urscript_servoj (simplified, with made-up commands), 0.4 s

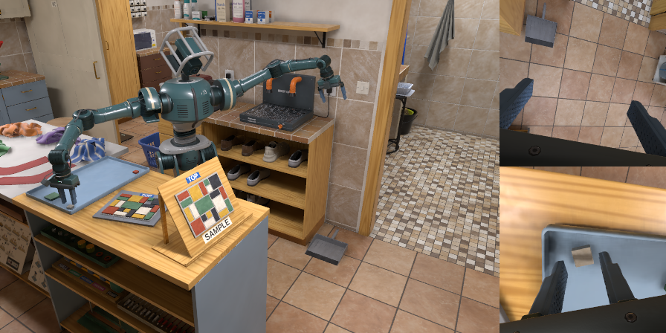R joints 58 86 -70 63 -86 79 15, 346 -676 900, 0 0 -100, -64 -77 0, 38. L joints -23 116 25 57 94 -88 -82, 417 693 1183, 13 34 -93, 85 45 28, 110. Torso joints 406. Base. Camera 1971 -665 1756, -79 43 -44, 48 88 0
right: servoj([1.0171, 1.5058, -1.2254, 1.0937, -1.5038, 1.3748, 0.2645])
right: rq_move(167)
left: servoj([-0.4042, 2.0249, 0.4358, 0.9907, 1.6482, -1.5365, -1.4245])
left: rq_move(0)
set_torso([0.406])
set_base([0.000, 0.000, 0.0000])

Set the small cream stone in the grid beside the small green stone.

right: servoj([0.9906, 1.4897, -1.2394, 1.0775, -1.4905, 1.3367, 0.2603])
